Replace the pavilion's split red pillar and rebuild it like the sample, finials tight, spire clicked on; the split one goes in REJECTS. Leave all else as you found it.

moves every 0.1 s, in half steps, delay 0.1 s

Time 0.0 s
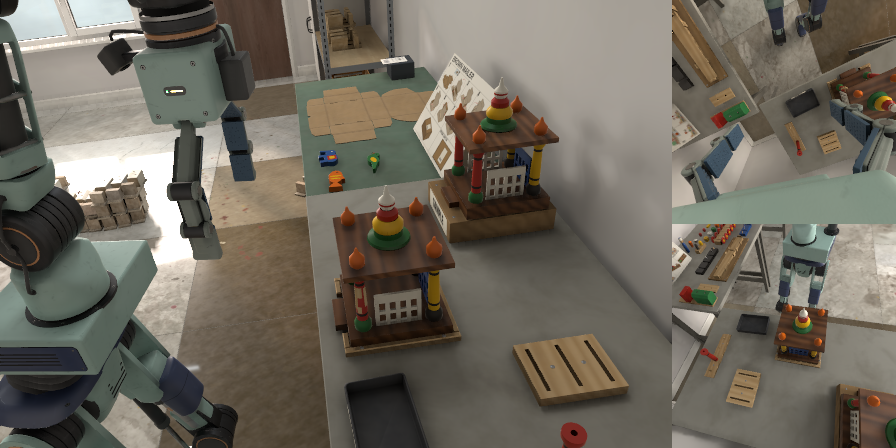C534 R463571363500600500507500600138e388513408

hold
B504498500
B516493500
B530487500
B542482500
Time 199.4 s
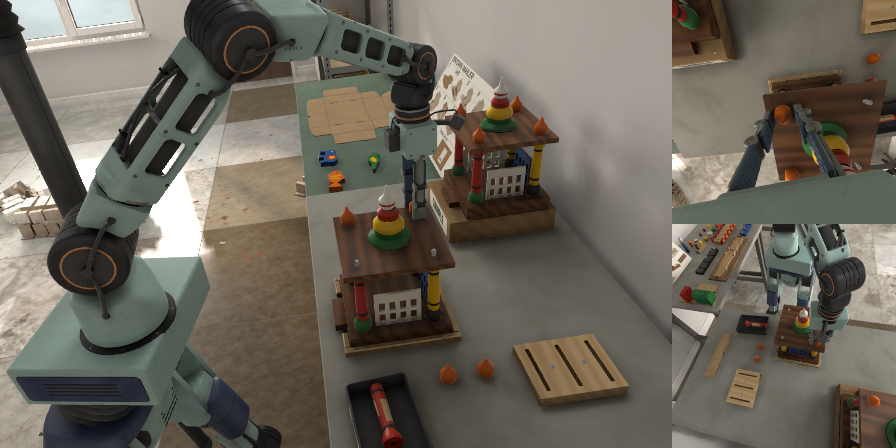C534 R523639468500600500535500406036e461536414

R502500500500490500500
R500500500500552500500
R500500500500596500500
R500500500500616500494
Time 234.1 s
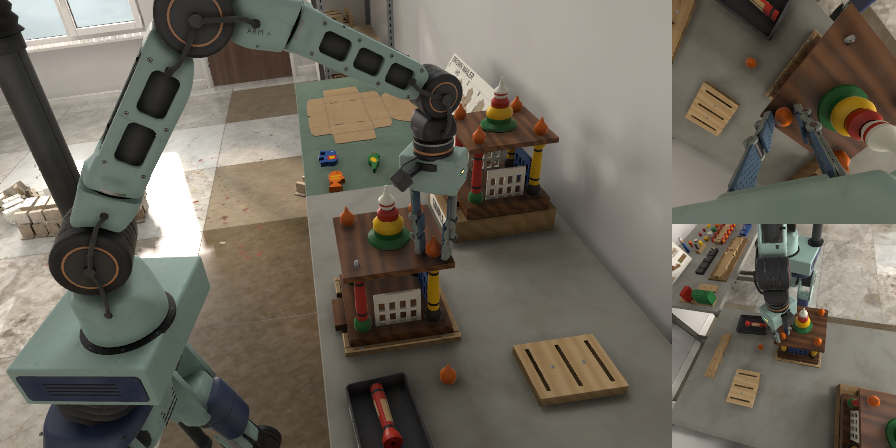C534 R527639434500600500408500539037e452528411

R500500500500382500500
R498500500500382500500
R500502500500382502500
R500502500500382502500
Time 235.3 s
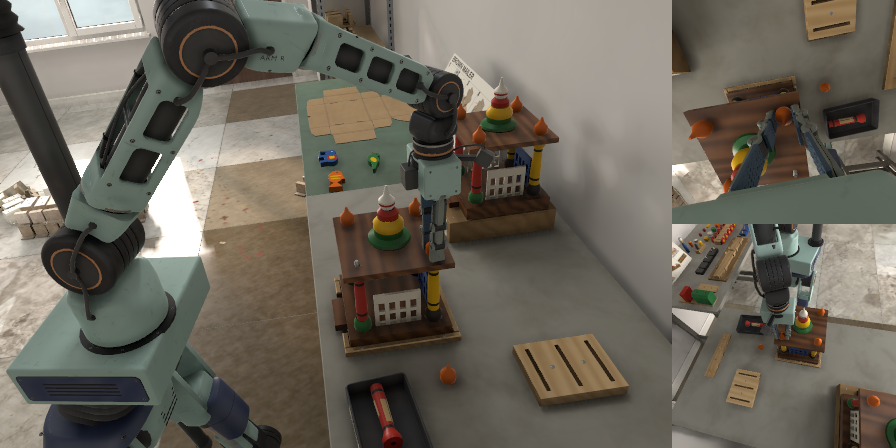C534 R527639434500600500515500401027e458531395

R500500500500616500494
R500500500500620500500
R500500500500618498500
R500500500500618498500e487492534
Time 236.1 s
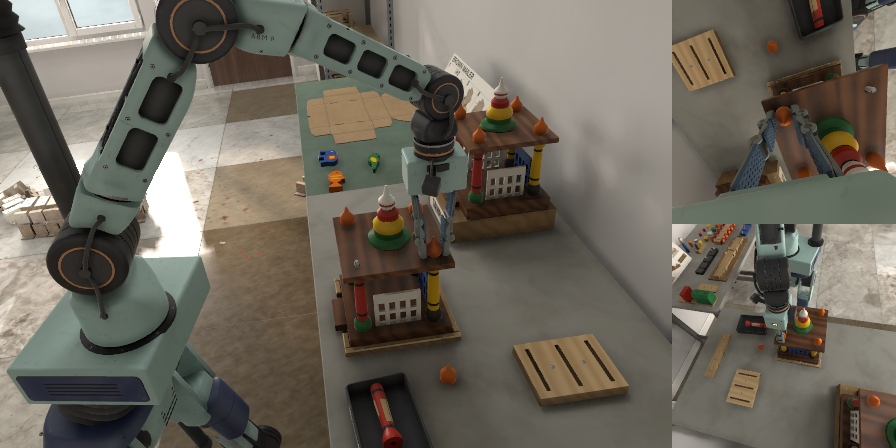C534 R527639434500600500400500503027e454528407

R498498498500618500500
R498498498500618500500
R496498499500618500500
R496498499500616500500
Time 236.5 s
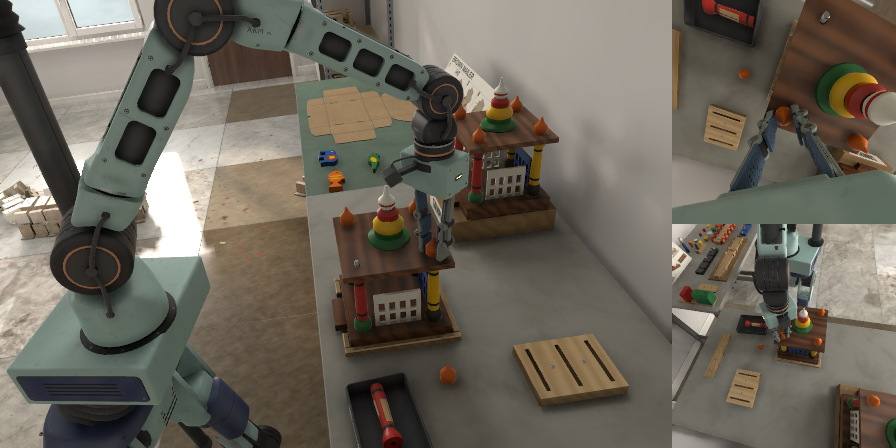C534 R527639434500600500440500580027e452528412

R496498501500618500500
R496498501500618502500
R496498501500618502500e493504533
R496498501500620500500
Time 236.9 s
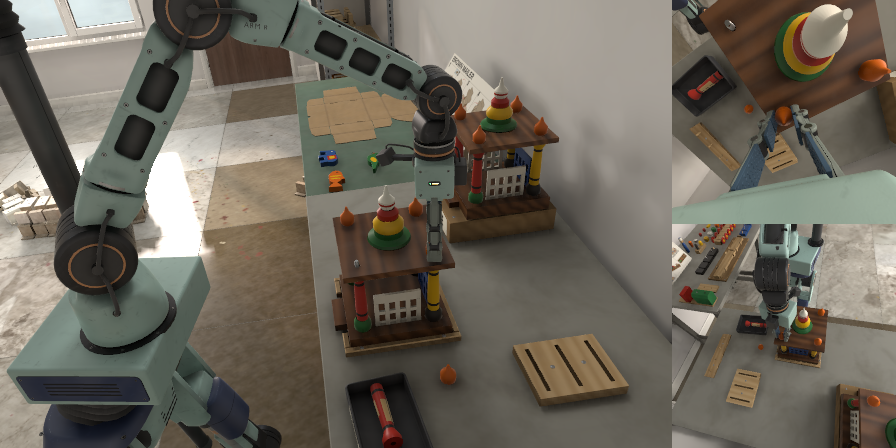C534 R527640434500600500524500597027e450528418

R496498501500620500500
R496498503502618500500
R496498503502616500500
R496498503500616500500
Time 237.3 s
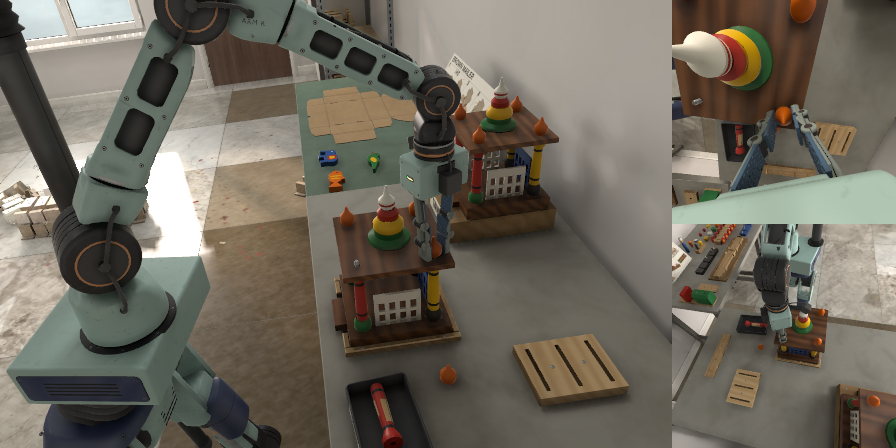C534 R527640433500600500591500541027e449529424

R498498502500616500500
R498498502502618500500
R498498502502618500500
R498498502500610500500e493514535
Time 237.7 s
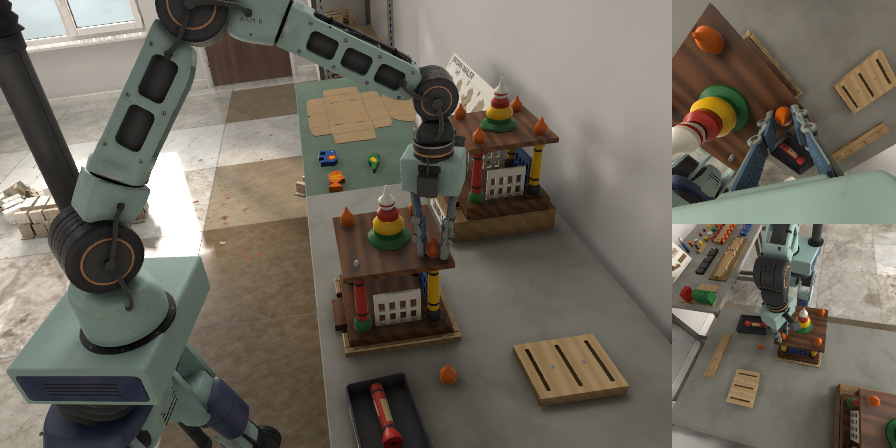C534 R527640433500600500589500455027e447531430

R498498502500568500500
R500498502500522500500
hold
R500498502500500500500
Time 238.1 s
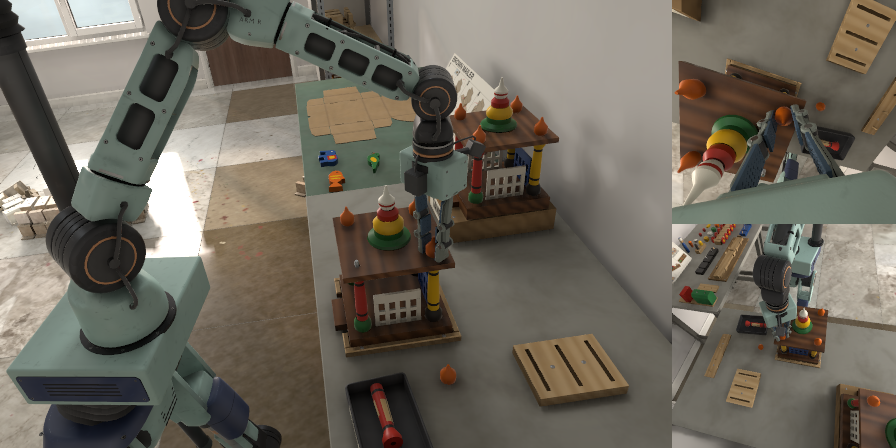C534 R527640433500600500563500423027e446533435

hold
R500498502500492500510
R500498502500450500509
R498500500500404500500
R500500498500384500500
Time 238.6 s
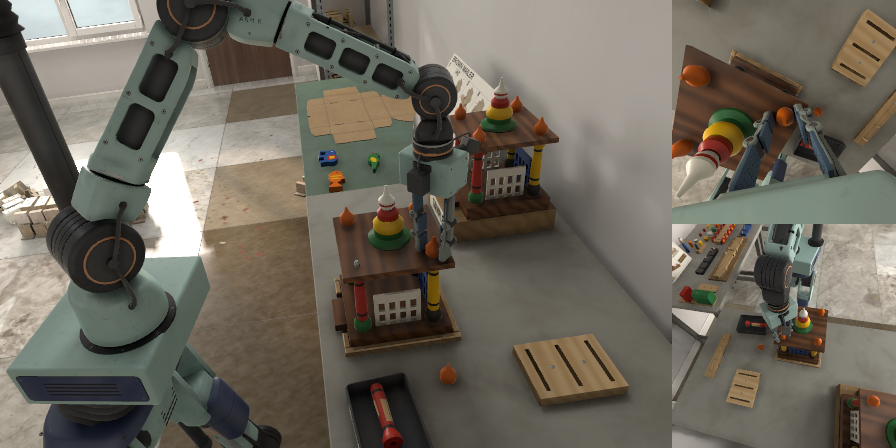C534 R527639434500600500581500441036e447532434

R500500498500380500500
R500500500498382500500
R500500500500382500500
R500500500500380500500
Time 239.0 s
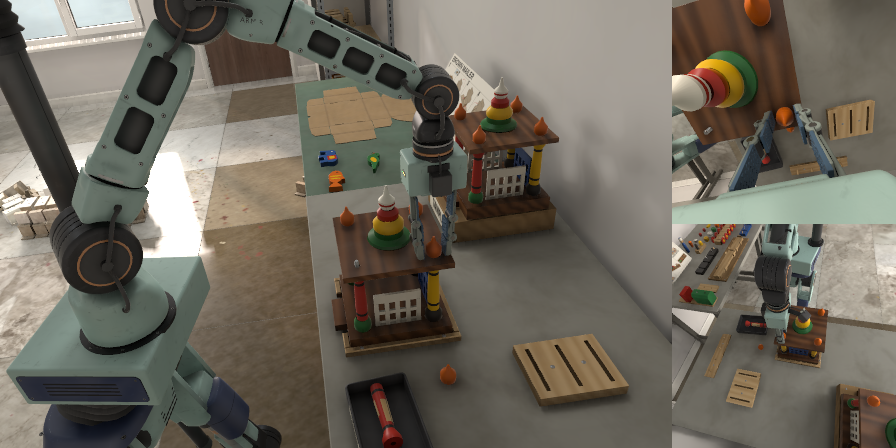C534 R527639434500600500597500526036e448530427

R500500498500380500500
R500500500500382500500
R500500500500380500500
R500500500500382500500
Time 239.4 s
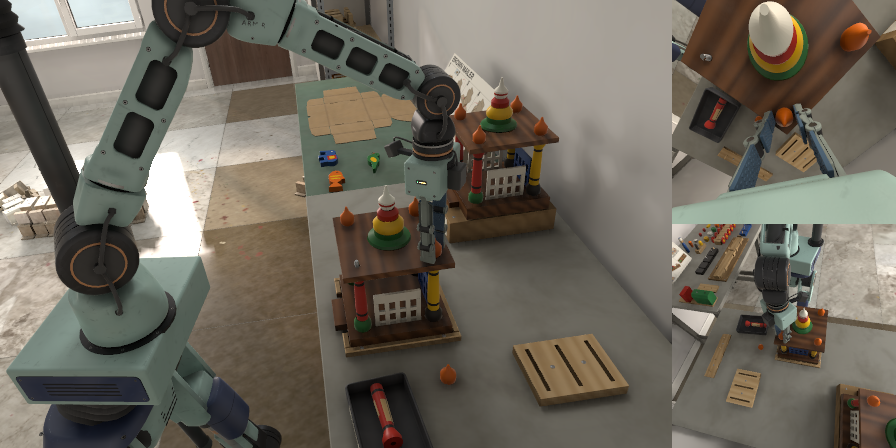C534 R527639434500600500539500592036e450529420

R500500500498382500500
R500500500498382500500
R500500500500382500500e505500481
R500500500500382500500
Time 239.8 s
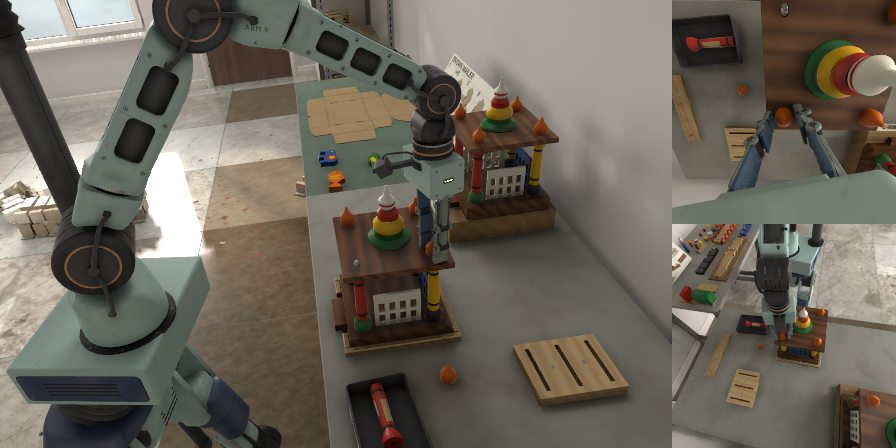C534 R527639434500600500452500588036e451528414

R500500500500382500500
R500500500500382500500
R500500500500382500500
R500500500498382500500
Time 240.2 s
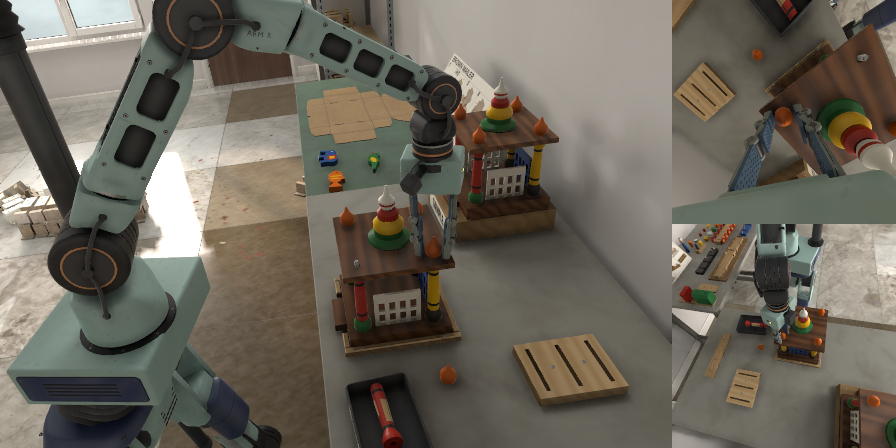C534 R527639434500600500402500518036e452528409

R500500500498382500500
R500500500500382502500
R500502500500380502500
R500502500500382500500
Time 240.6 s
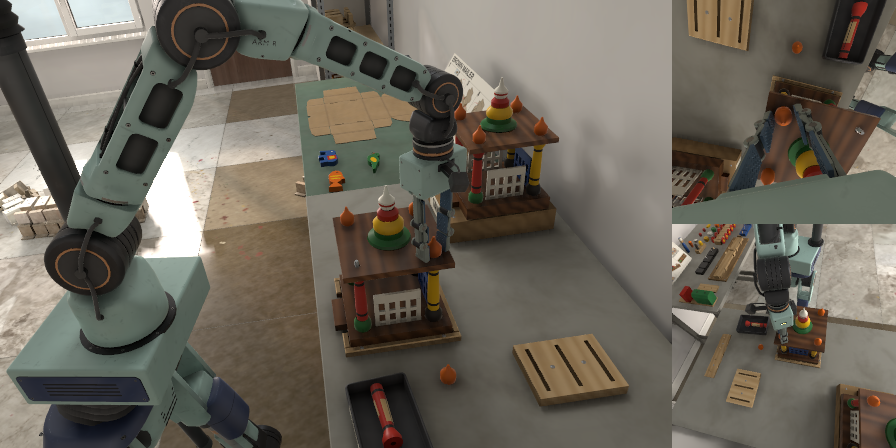C534 R527639434500600500425500434036e455529403

R500500500500380500500
R500500500500380500500
R500500500500392500486
R498500500500436500500
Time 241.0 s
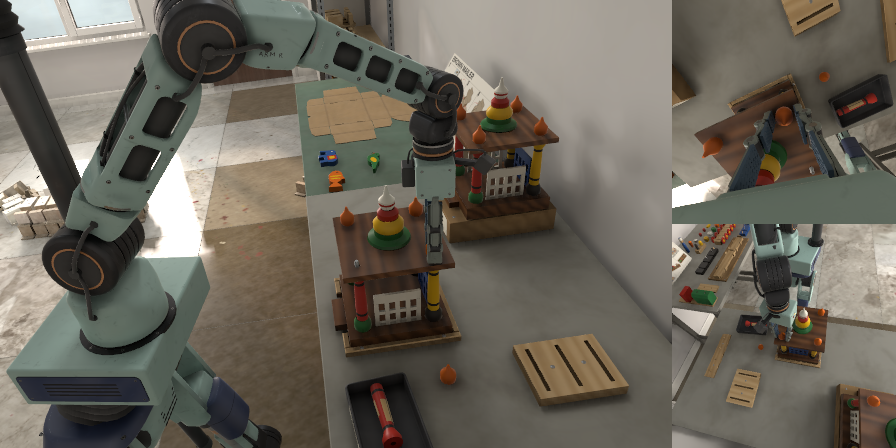C534 R527639434500600500505500400036e457531397

R500500500500490500500
R500500500500552500500
R500500500500596500500
R500500500500614500500
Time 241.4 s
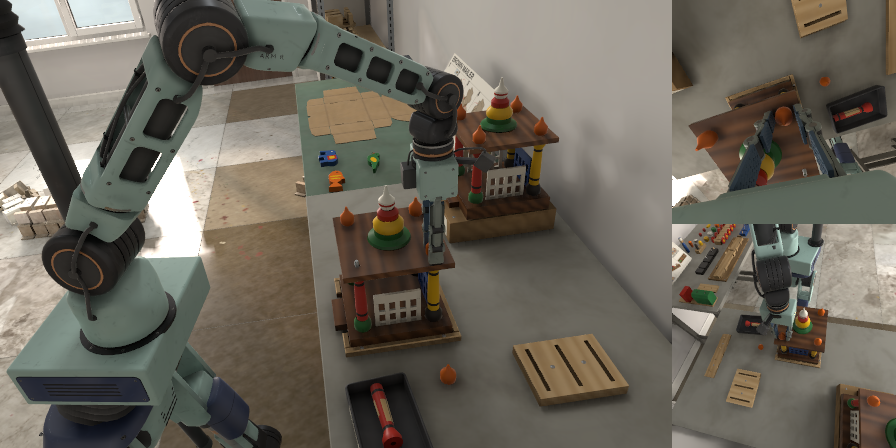C534 R527639434500600500495500400034e457531396

R500500500500618500500
R500500500500618500500
R500500500500616500500
R500500500500620498494
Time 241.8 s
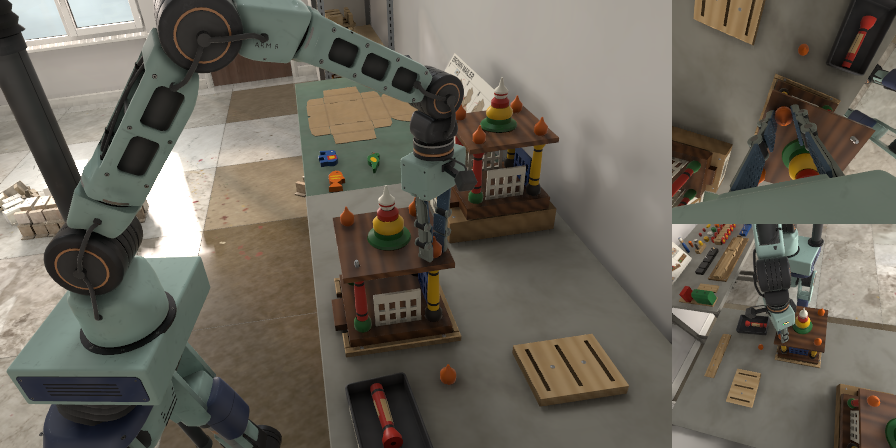C534 R527640434500600500420500440027e455529402

R500500498500620498500e487494534
R498500498500618500500
R498500498500618500500
R498500498500618500500
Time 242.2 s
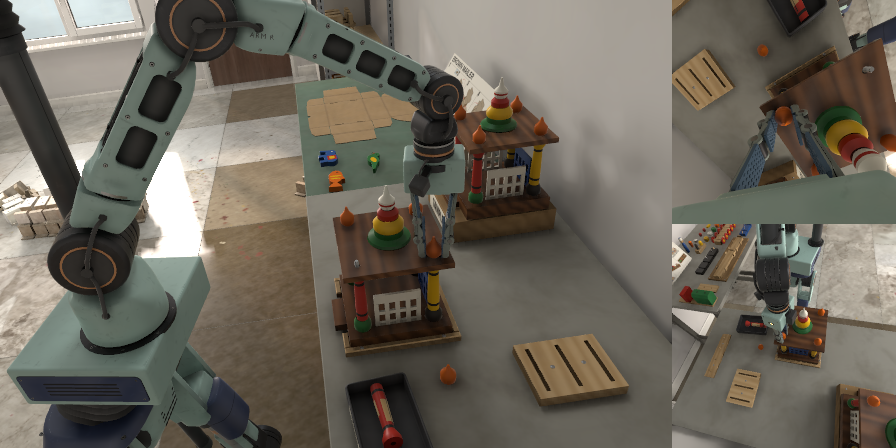C534 R527640434500600500403500525027e453529408

R498500498500618500500
R496500499500618500500
R496500499500618500500
R496500499500618500500
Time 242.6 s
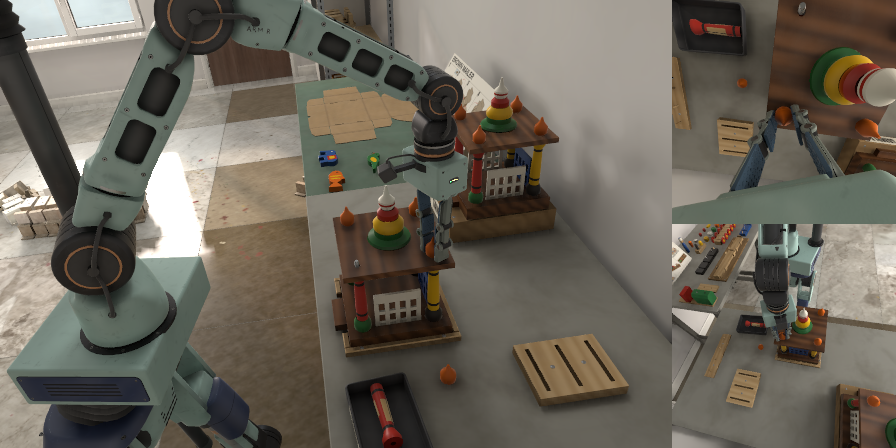C534 R527640434500600500459500591027e452528414

R496500501500620500500
R496500501500620500500
R496500501500616500500
R496500503502618500500e491504534
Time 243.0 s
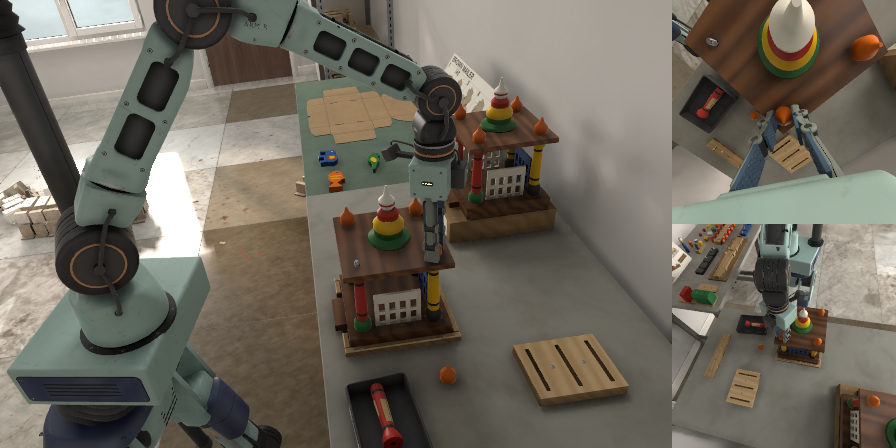C534 R527640434500600499546500589027e450529419

R496500503502618500500
R496498503502618500500
R496500503502618500500
R496500503502616500500
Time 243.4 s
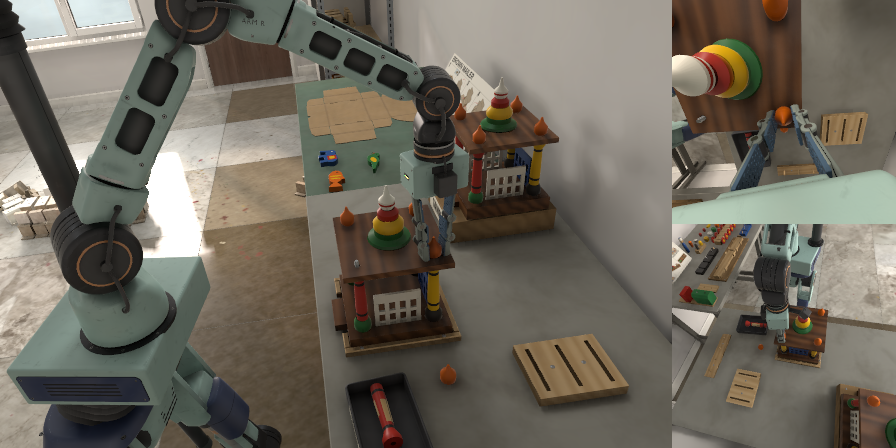C534 R527640433500600500598500520027e448530426

R499500504500620500500
R499500504500620500500
R498500502500610500500
R498498500500570500500
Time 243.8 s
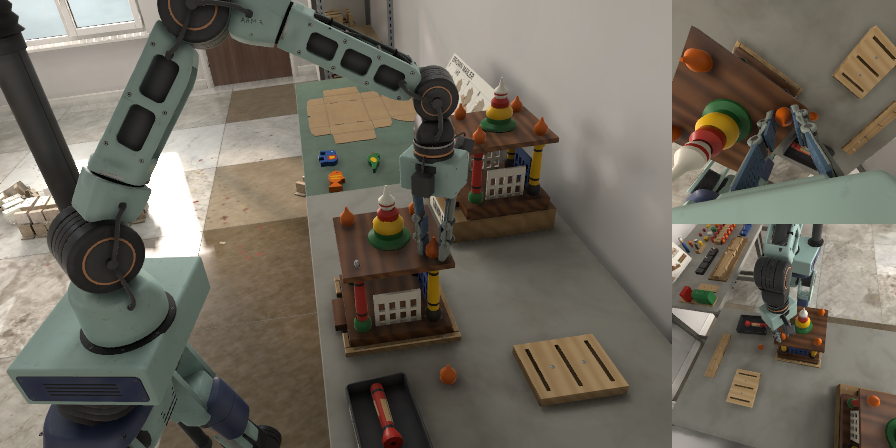C534 R527640434500600500578500437027e447532433

hold
R498500500500504500500
hold
R498500500500502500510
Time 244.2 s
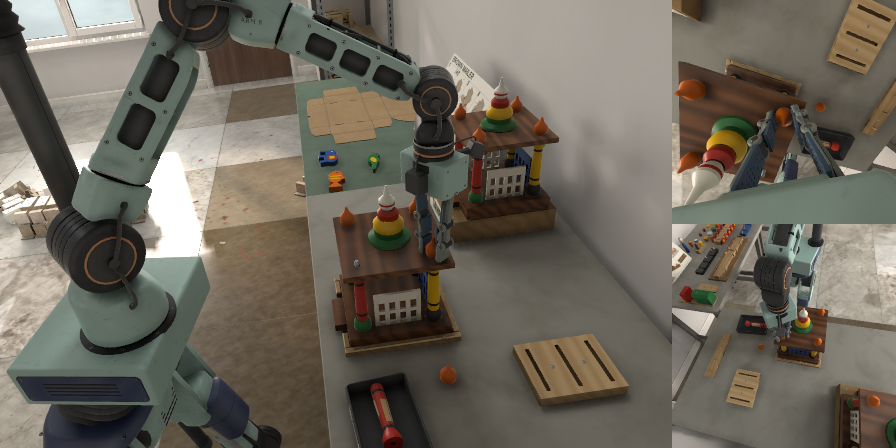C534 R527640434500600500564500423027e447533435

hold
R498498500500500500500
R500500500
R500498500
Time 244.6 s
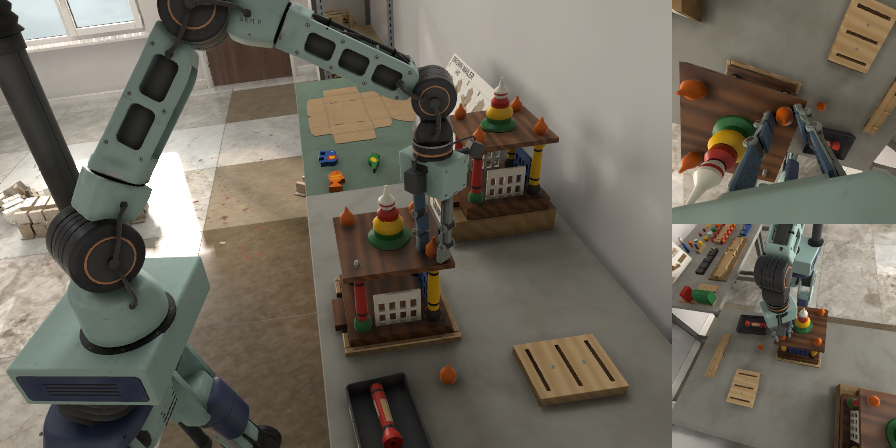C534 R527640434500600500563500423037e446533435

R500486500
R500468500500496500500
R499448496500474500500
R502438486500448500511
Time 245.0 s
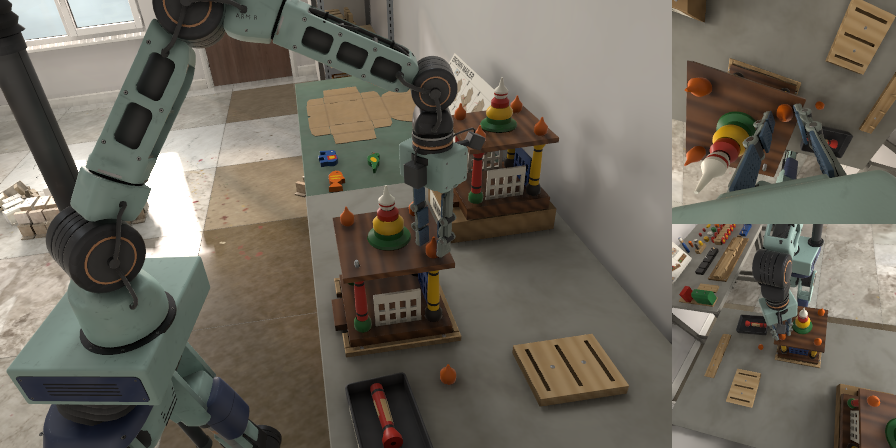C534 R527635434500600500566500425037e445532434

R503454449500422500500
R503480411500404500500
R506500392500396502500
R505512396500394500500
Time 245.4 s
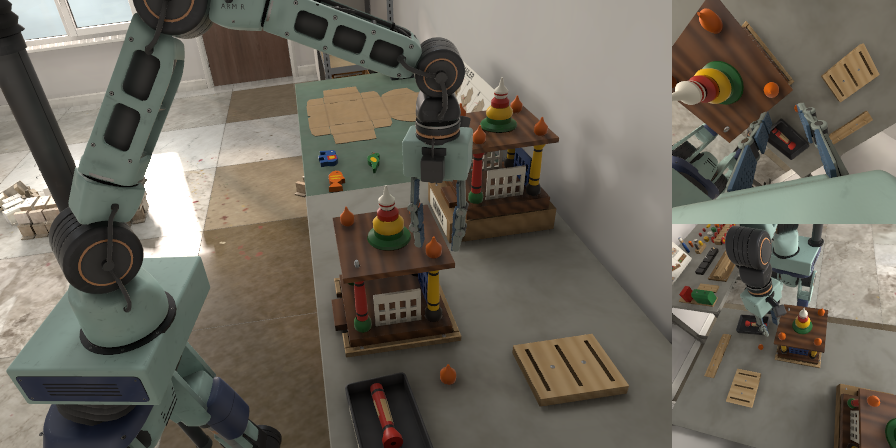C534 R528627420500600500597500477048e444527424

R504534417500392500500
R503554435498390500500
R504580461498394500500e533518479
R501600482498394498500
